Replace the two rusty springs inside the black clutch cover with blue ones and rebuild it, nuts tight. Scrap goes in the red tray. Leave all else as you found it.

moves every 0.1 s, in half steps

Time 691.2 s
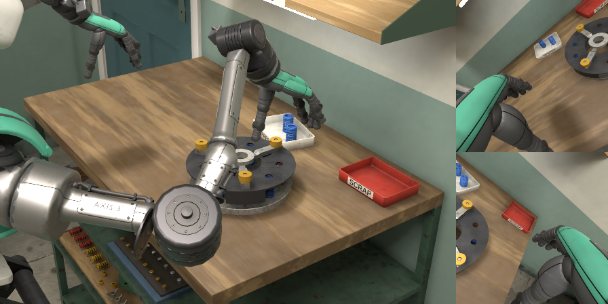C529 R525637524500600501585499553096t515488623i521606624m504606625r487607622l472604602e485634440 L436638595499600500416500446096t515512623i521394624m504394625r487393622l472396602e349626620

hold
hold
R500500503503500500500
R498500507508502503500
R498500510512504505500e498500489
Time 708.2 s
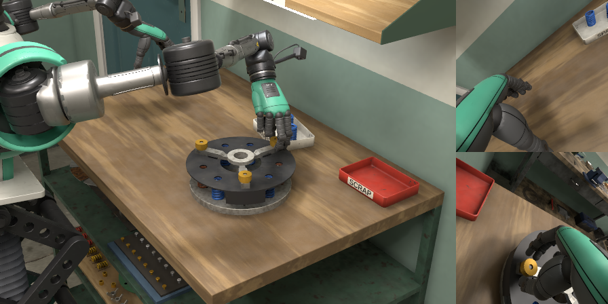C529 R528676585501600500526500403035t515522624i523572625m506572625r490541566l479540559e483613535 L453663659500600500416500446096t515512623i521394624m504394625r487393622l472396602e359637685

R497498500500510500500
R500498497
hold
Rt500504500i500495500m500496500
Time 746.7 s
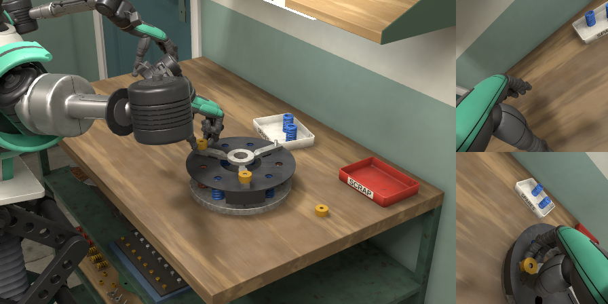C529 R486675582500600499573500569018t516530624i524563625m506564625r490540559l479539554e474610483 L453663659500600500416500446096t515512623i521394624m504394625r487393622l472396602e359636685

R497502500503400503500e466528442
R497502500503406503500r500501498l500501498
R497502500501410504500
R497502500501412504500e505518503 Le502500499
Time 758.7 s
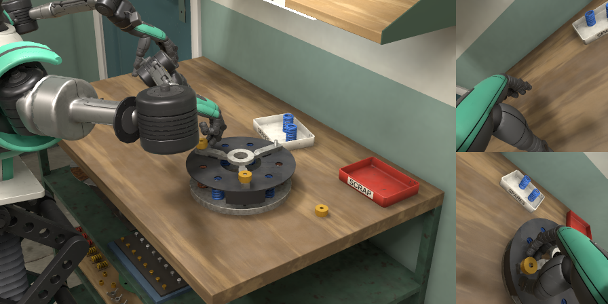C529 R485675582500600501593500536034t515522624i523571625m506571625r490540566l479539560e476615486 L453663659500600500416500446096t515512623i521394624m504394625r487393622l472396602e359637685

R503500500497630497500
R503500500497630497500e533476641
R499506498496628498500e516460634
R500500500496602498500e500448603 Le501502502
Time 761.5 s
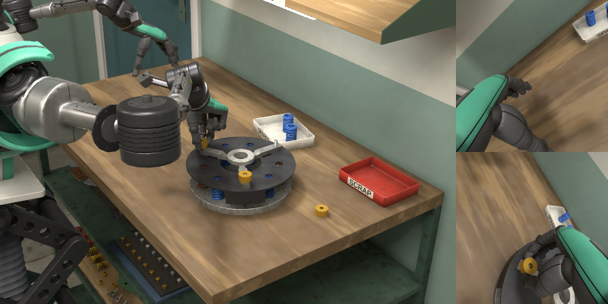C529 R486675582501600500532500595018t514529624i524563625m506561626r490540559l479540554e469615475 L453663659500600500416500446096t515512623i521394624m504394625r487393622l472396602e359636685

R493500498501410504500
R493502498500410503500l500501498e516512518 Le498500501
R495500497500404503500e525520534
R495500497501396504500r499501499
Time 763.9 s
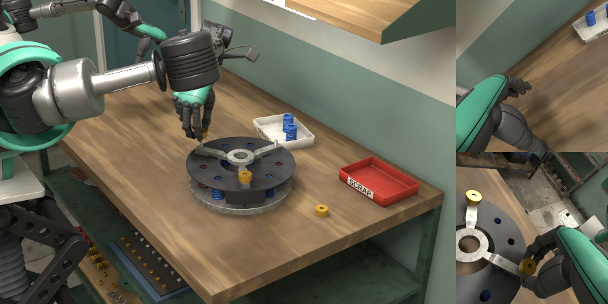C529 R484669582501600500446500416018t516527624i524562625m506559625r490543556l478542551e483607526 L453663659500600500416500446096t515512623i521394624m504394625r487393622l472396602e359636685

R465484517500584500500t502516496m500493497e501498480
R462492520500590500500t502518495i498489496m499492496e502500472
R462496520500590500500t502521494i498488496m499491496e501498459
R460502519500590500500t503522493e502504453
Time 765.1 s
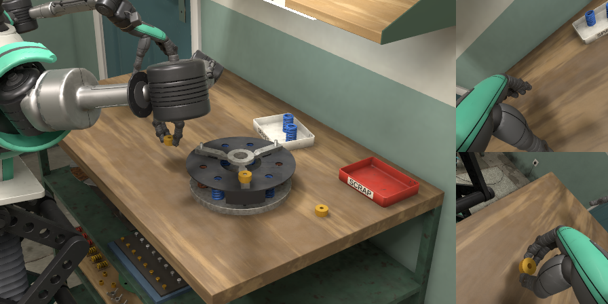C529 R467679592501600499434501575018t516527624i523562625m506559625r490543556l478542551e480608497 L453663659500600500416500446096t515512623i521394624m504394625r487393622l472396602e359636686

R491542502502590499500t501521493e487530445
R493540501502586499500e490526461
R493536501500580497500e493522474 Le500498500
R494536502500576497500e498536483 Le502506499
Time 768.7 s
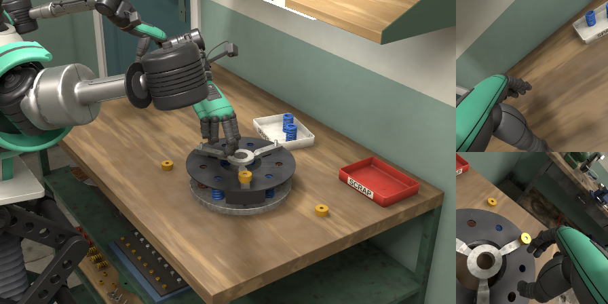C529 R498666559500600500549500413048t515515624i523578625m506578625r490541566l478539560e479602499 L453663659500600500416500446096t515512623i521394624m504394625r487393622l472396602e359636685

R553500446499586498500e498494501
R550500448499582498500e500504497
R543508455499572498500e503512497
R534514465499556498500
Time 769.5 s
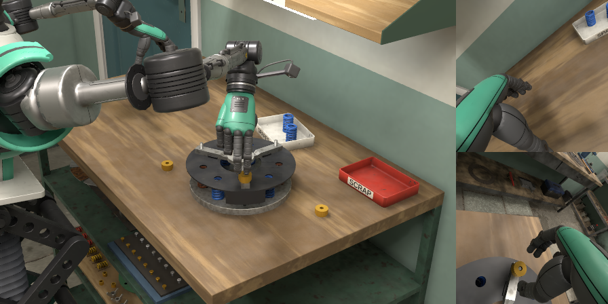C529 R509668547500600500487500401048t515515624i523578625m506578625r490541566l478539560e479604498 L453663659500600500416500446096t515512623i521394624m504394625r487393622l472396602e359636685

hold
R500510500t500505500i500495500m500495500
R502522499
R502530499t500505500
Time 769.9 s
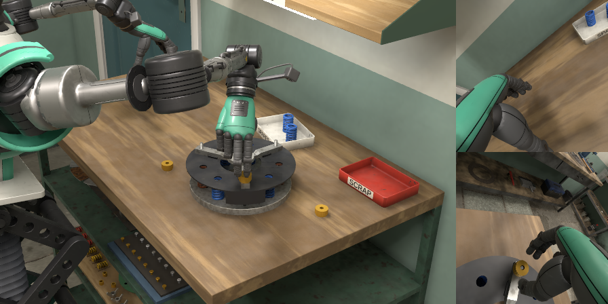C529 R509671547500600500487500401039t515519624i523574625m506574625r490541566l478539560e479605498 L453663659500600500416500446096t515512623i521394624m504394625r487393622l472396602e359636685

R502528499t500505500i500496500m500495500
R500522500t500504500i500496500
R500516500t500504500i500496500m500495500
R500508500500498500500t500505500i500496500m500495500
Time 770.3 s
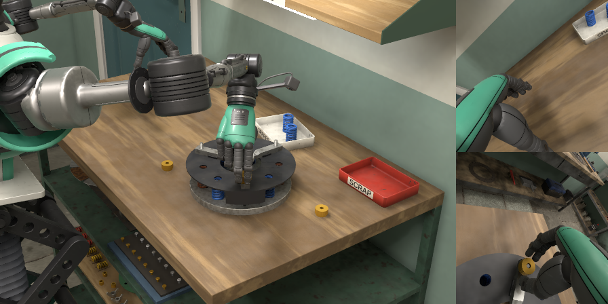C529 R509675547500600500487500401030t515524625i523569625m506569625r490541566l478539560e480606499 L453663659500600500416500446096t515512623i521394624m504394625r487393622l472396602e359636685

R500502500t500505500i500496500m500495500
R500500500500498500500t500505500i500496500m500495500
R500498500500498500500t500505500i500496500m500495500
R500498500500496500500t500500499i500496500m500495500
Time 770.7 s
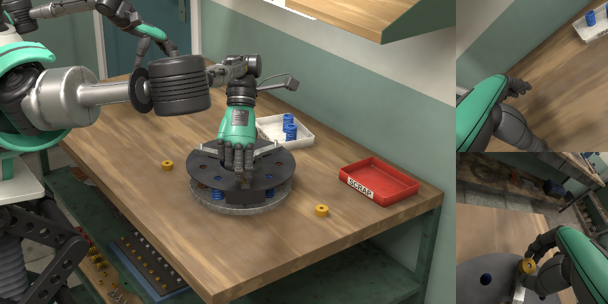C529 R509675547500600500489500401022t515528625i523565625m506564626r490541566l478539560e480606499 L453663659500600500416500446096t515512623i521394624m504394625r487393622l472396602e359636685

R500500500500492500500t500504499i500499500m500498500
R500500500500484500500t501513496i500495498m500495497r500500498l501500498
R500500500500470500500t502522493i499492497m499492495r500500497
R500500500501436502500t502524492i499490497m499490495l501501497e489494472
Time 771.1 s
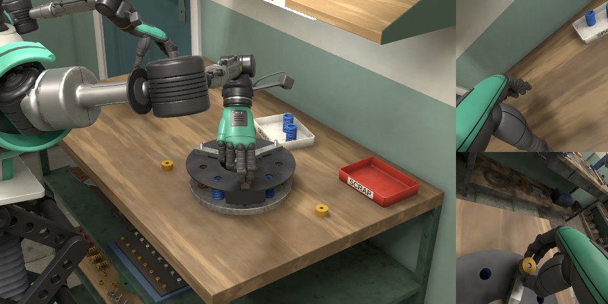C529 R509675547500600500505500400019t515530624i524565625m506562625r490541564l479539558e480606498 L453663659500600500416500446096t515512623i521394624m504394625r487393622l472396602e359636685

R500498500501404502500t502522493r500500497
R500498500501386502500r500500497l501500498e472502431
R498500501501382502500i498489497l500500498
R500502503503380503500r500500497l500500498e453554398
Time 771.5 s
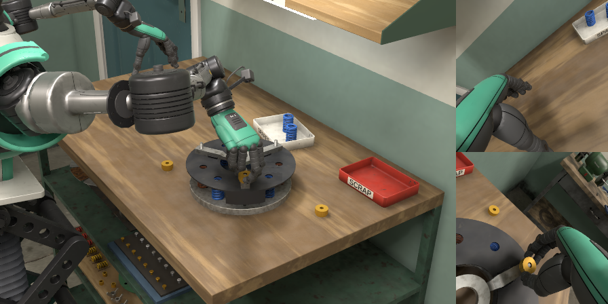C529 R509675547500600500574500433018t515531624i523565625m506563625r490541561l479540555e474607485 L453663659500600500416500446096t515512623i521394624m504394625r487393622l472396602e359637685

R498502504503380503500e438580387
R500502503504380502500i499488496r500501497l500501498
R498502504503380500500
R497502505501380502500e414562423
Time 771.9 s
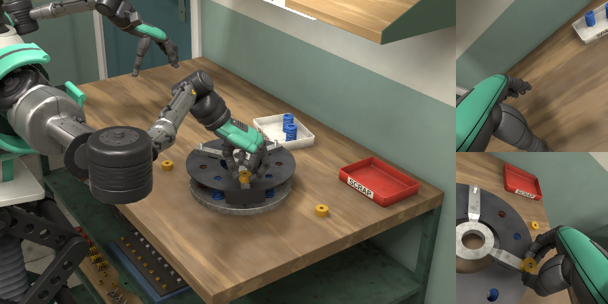C529 R509675546500600499600500509018t513531624i524565625m505563625r490541558l479541553e460623465 L453663658500600500416500446096t515512623i521394624m504394625r487393622l472396602e360637686

R497502505501380502500r499501498l500501498
R497502505503386503500
R497502505505390503500
R497502505504394505500
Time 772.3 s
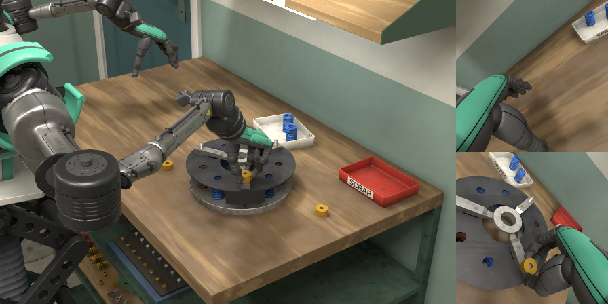C529 R510675546501600499565500576018t512530624i524563625m505563624r490542556l478542551e448630457 L453663658500600500416500446096t515512623i521394624m504394625r487393622l472396602e359636685

R497502505504396505500t506521493i498490497r500501499
R494502505503392503500
R494502505503386503500
R494500505501382504500
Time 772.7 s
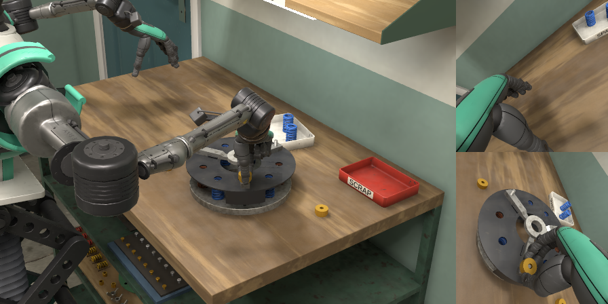C529 R510675546502600499495501600018t514529624i523563625m505561624r490543556l478542551e455626461 L453663658500600500416500446096t515512623i521394624m504394625r487393622l472396602e359636685

R495500504501380507500
R494500502501380507500t504523492i499491497m501493497
R494500502501380504500e575460589
R494498502501380504500
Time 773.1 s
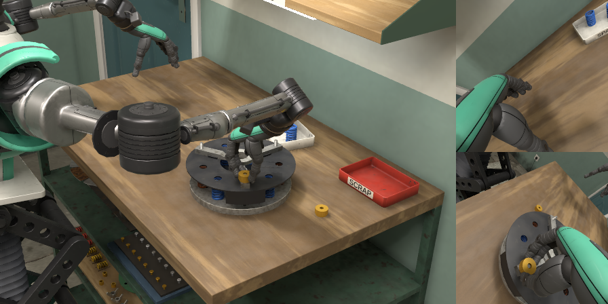C529 R510675547502600500423501564018t516529624i523564625m506561624r490543556l478542551e469618475 L453663659500600500416500446096t515512623i521394624m504394625r487393622l472396602e359636685

R496498501500378506500
R496498501498380504500e545484588
R496498501498380504500e534482582
R496496498498380504500e525476571
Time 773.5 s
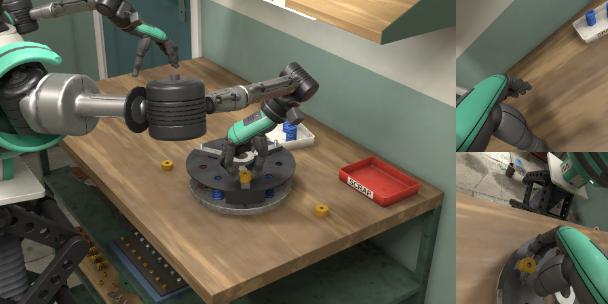C529 R510675547501600501401501486018t516530624i524564625m506562624r490543556l478542551e479614492 L453663659500600500416500446096t515512623i521394624m504394625r487393622l472396602e359637685

R496496498498380504500t501522493i498489497
R497496500500402503500e510482539
R497496500498444501500
R499498498498482501500
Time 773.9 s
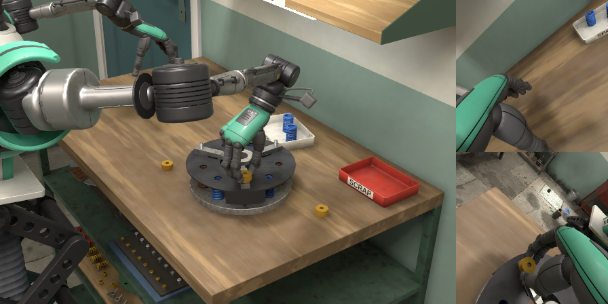C529 R509675547501600500423501436018t516530624i523565625m506562625r490543556l478542551e481610500 L453663659500600500416500446096t515512623i521394624m504394625r487393622l472396602e359636685

hold
R499498498
Rt500517494i499491497m500493497
R499496498500504500500t500507498i500496499m500497499
R499496498500508500500t500499500i500501500m500501500
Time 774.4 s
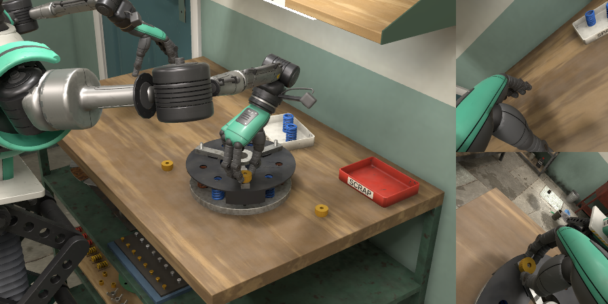C529 R509675547500600500423500436019t516529624i524565625m507562625r490543556l478542551e481610500 L453663659500600500416500446096t515512623i521394624m504394625r487393622l472396602e359636685

R499494498500516500500t500499500
R500494500500526500500t500499500i499502500m500502500
R500498500500560500500t500499500i500503500m500502500
R498500501499598498500t501496500i500505500m500506500r500500501l500500501e491510465
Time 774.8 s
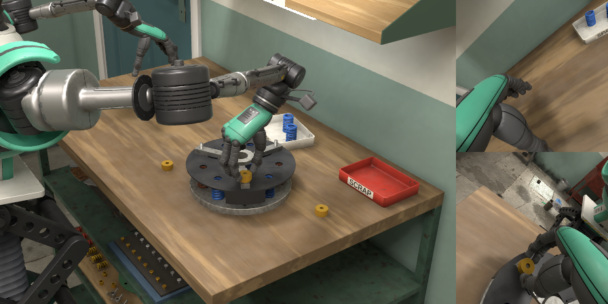C529 R509674547500600500411500454024t515527624i523567625m507565625r490543556l478542551e481611498 L453663659500600500416500446096t515512623i521394624m504394625r487393622l472396602e359636685

R499500498499622498500t500494500i500505500m500507500r500499504l500499504
R499500498499628498500i500503500r500497505l500499503
R499502498502630499500t499498500r500498506l501498505e459520408
R497500500502630499500r500500504l500500503
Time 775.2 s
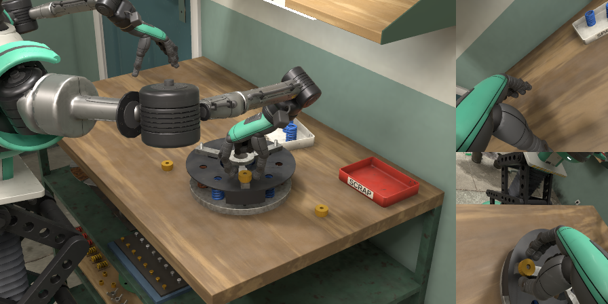C529 R509675547500600499407501537035t515521624i523571625m507571625r490540561l478540555e476614485 L453663659500600500416500446096t515512623i521394624m504394625r487393622l472396602e359636685

R497498500502630499500r500500504l500500503
R497500500499630498500r500500502l500500502
R498500501499630498500r500500502
R498500504500628497500r500500502e417550426
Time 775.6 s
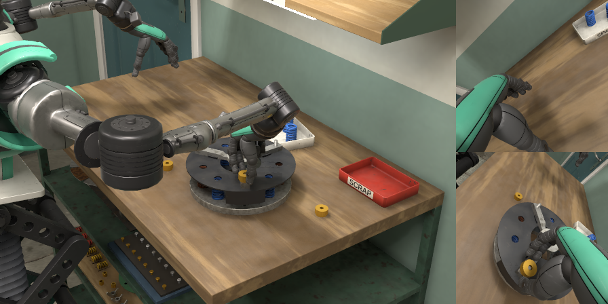C529 R509675547500600498471502596035t515521625i523571625m507572625r490540564l478540558e462621466 L453663659500600500416500446096t515512623i521394624m504394625r487393622l472396602e359636685

R498498504500622497500l501500501
R498498504500614497500e439544460
R500496503500608497500
R500498503502606496500l500499501
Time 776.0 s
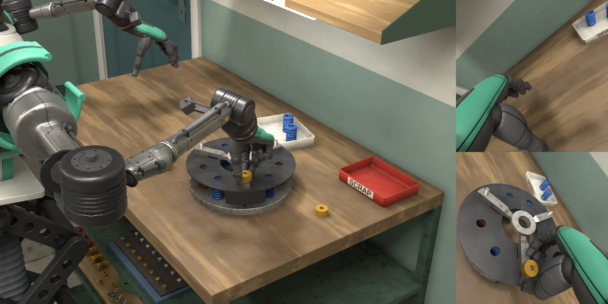C529 R509674547499600499549501587035t515521625i523571625m507572625r490540566l479540559e450629458 L453663659500600500416500446096t515512623i521394624m504394625r487393622l472396602e359636685

R500500500500604497500
R500498500499608498500
R500498500499610498500
R500500500497618497500
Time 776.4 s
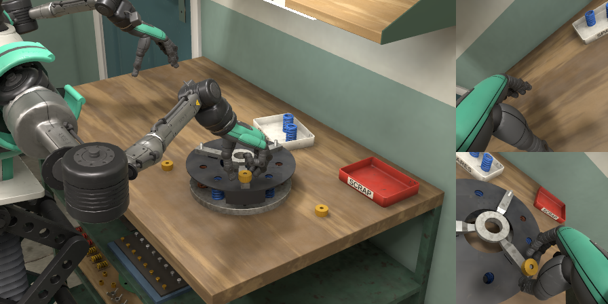C529 R509674547499600500595500532035t515521625i523571625m507572625r490540566l478539560e453627459 L453663659500600500416500446096t515512623i521394624m504394625r487393622l472396602e359636685

R500500500496624498500
R503500500496628498500e598438600
R503500500496630498500
R502500499496630498500e575450613
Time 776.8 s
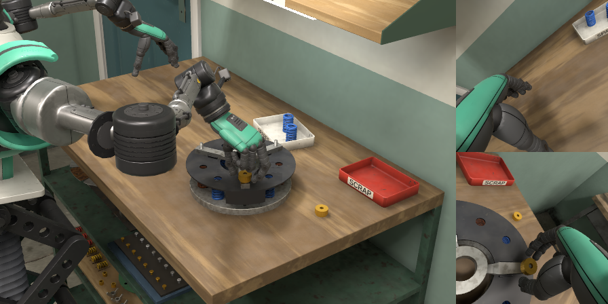C529 R510674547500600501586500449035t515521625i523571625m507572625r490540566l478539560e470616476 L453662659500600500416500446096t515512623i521394624m504394625r487393622l472396602e359636685

R499502498496628501500
R499500498496594501500
R496500501496546501500
R497500500
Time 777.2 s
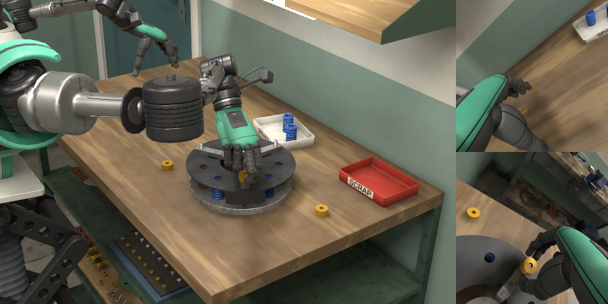C529 R509675547500600500538500407035t515521625i523571625m507572625r490540566l478539560e478613490 L453663659500600500416500446096t515512623i521394624m504394625r487393622l472396602e359636685

hold
hold
Rt500505500i500497500m500497500
Rt500506500i500496500m500496500
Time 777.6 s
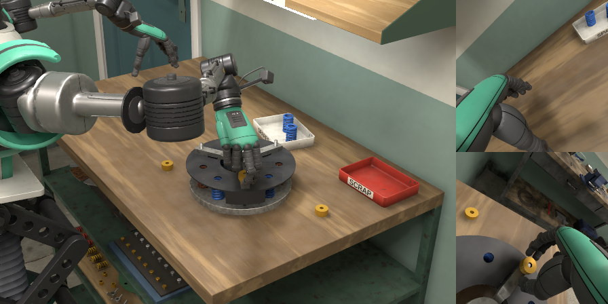C529 R509675547500600500538500407034t515522625i523571625m507571625r490540566l478539560e478613491 L453663659500600500416500446096t515512623i521394624m504394625r487393622l472396602e359636685

R500498497500498500500i500496500m500496500
Rt500505500i500495500m500496500
R500500497500498500500t500505500i500495500m500496500
R500500500500498500500t500500499i500495500m500496500
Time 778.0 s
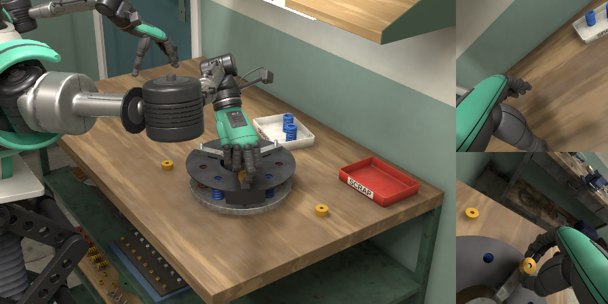C529 R509675547500600500539500408023t515527625i523565625m507566625r490540566l478539560e478613490 L453663659500600500416500446096t515512623i521394624m504394625r487393622l472396602e359636685

R500500500500494500500t500499499i501500500m500496500
R500500500501492502500t500506498i500498499m500499499
R500500500501484502500t501516496i499494498m499496498r500500498l501501498
R500500500500470500500t502519495i499492497m499494497r500500497
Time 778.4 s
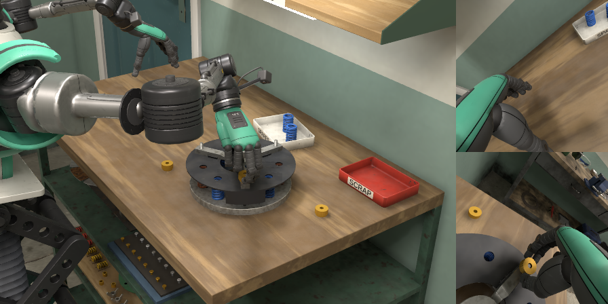C529 R509675547500600500544500410021t515528624i524564625m506564625r490540566l478539559e478613489 L453663659500600500416500446096t515512623i521394624m504394625r487393622l472396602e359636685

R499500498500434500500i499492498l501501497
R499500498501398502500t501516496r500500497
R499500498503376503500t501517496i499491498m500493498r500500497l500500498
R500502500503372503500t501519494i498490497m500492497r500500497l500500498
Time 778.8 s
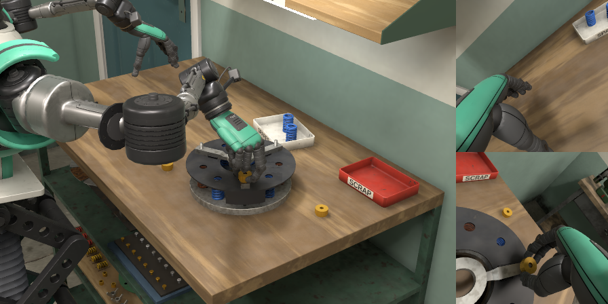C529 R509675547499600500588500452019t515530624i524564625m506564624r490540562l479540556e470617476 L453663659500600500416500446096t515512623i521394624m504394625r487393622l472396602e359636685

R498502501503374503500t501521493i498489497m500491497r500500497l500500498
R497502503504376502500t501522492i498488496l500501498e406556417
R497502503504382502500r500501497l500501498
R497502503503388500500m500490496l500501498
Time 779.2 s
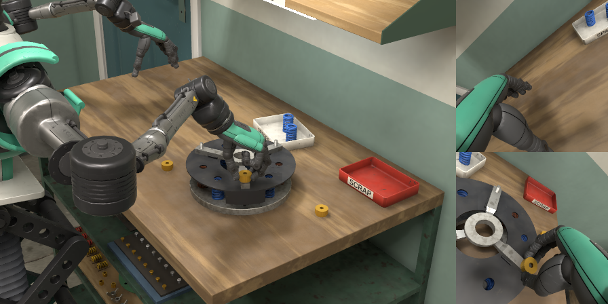C529 R509675546500600499594501534019t514530624i524564625m505564625r490541559l478541554e452627459 L453663658500600500416500446096t515512623i521394624m504394625r487393622l472396602e359637685

R500502503501394502500
R500502503503396503500t503522493r500501498l500501498e489510496
R498502501503396503500
R497502503503392503500
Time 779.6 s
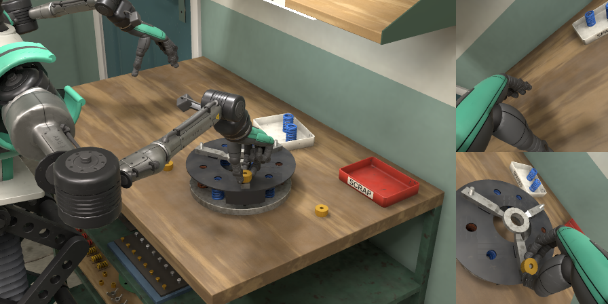C529 R509675546500600499548501588019t514529624i524563625m505564624r490542557l478542551e449629457 L453662658500600500416500446096t515512623i521394624m504394625r487393622l472396602e359636685

R497502503503390503500t504523492i498490497r499501499
R498502501503384503500
R498500501501376504500
R498500501500372503500
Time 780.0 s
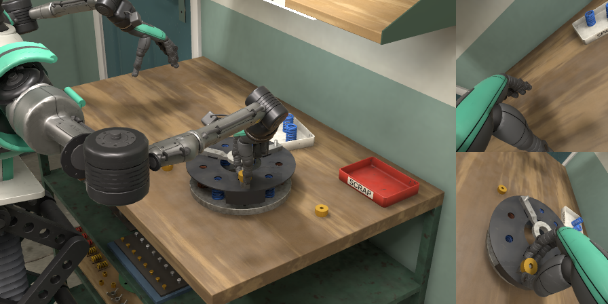C529 R510675546501600500471501596019t515529624i523563625m505563624r490542556l478542551e461622466 L453663658500600500416500446096t515512623i521394624m504394625r487393622l472396602e359636685

R497500503500370503500e582458593
R497500503501370504500
R498498501500370503500m500492497r500501500
R497498503500370503500e550478597
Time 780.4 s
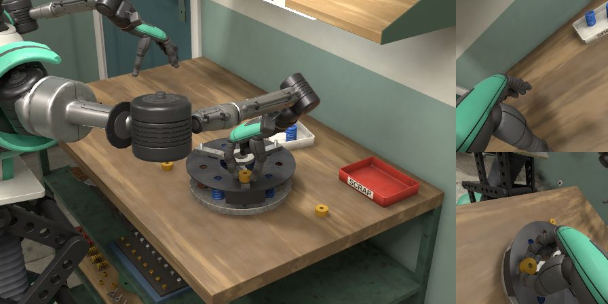C529 R510675547501600501408501539019t516529624i523563625m505563624r489543556l478542551e475616483 L453663659500600500416500446096t515512623i521394624m504394625r487393622l472396602e359636685

R496498501498370501500e539470591
R497498500497370503500
R497496500497372503500t500523492m501493497e516482555
R499496498497406503500
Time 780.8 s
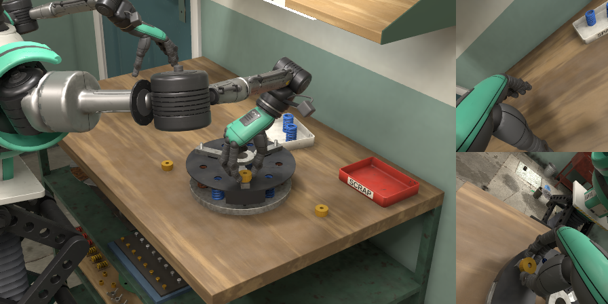C529 R509675547500600501412501453018t516529624i523564625m506562624r490543556l478542551e481612498 L453663659500600500416500446096t515512623i521394624m504394625r487393622l472396602e359636685

R499496498496454501500
R500496497497488500500
hold
hold
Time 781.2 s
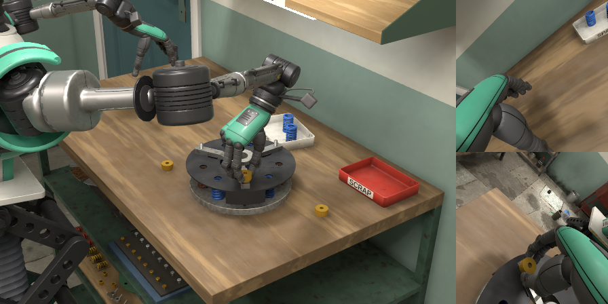C529 R509675547500600501423500436019t515530624i523564625m507563624r490543556l478542551e481611500 L453663659500600500416500446096t515512623i521394624m504394625r487393622l472396602e359637686

R499496498499504498500t501515496i499492498m500495499
R499494498499510498500t500503499i500498499m500499499
R499494498500516500500t500499500i500501500m500501500
R500494500500528500500t500499500i500502500
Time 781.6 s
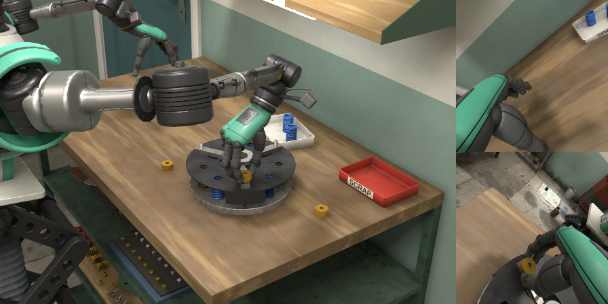C529 R509675547500600500420500440021t514528624i524565625m507564625r490543556l478542551e481611499 L453663659500600500416500446096t515512623i521394624m504394625r487393622l472396602e359637686

R500496500499564498500t501499500i500502500m500502500e497500487
R500500500499602498500t501498500i500503500m500502500
R499500498499624498500t501494500i500506500m500507500r500499502l500499501
R499502498500628500500t500495500r500500504l501498505e470518420
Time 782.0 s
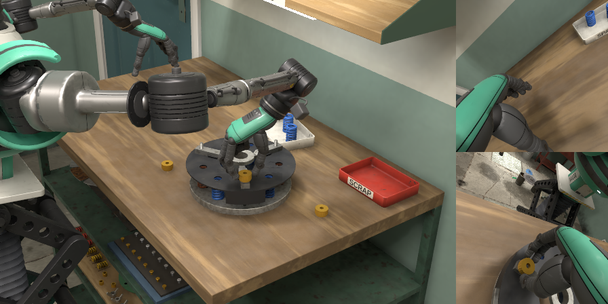C529 R509674547501600499400501496028t515525624i524569625m507567625r490543556l478542551e479613493 L453663659500600500416500446096t515512623i521394624m504394625r487393622l472396602e359636685

R499500498502630499500i500503500r500499505l500499503
R498500501502630499500r501497505l501498505
R498498501499630498500r500497504l501499504e435528398
R497498500499628498500r500498503
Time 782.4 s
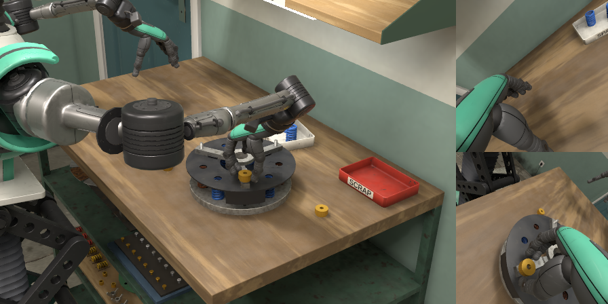C529 R510674547500600499434501575035t515522624i524572625m507572625r490540563l479539557e469618475 L453663659500600500416500446096t515512623i521394624m504394625r487393622l472396602e359637686

R497500500500628497500r500500502
R497502503500628497500r500500502l500500502
R498500504500622497500
R500498503500614497500r500501501e440540462
